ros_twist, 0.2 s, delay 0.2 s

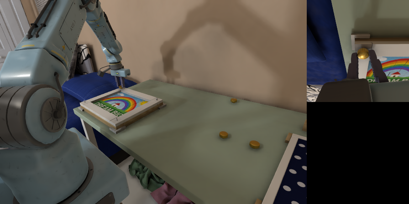R 506 393 55, 0 0 -100, 22 -98 0, 23. Base. Camera 46 -381 341, 60 67 -42, 71 -70 -10

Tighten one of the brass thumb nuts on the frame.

twist: {linear: {x: 0.021, y: -0.009, z: 0.002}, angular: {x: 0.00, y: 0.00, z: -2.10}}
gripper: {position: 0.000}
cmd_vel: {linear: {x: 0.000, y: 0.000}, angular: {z: 0.00}}
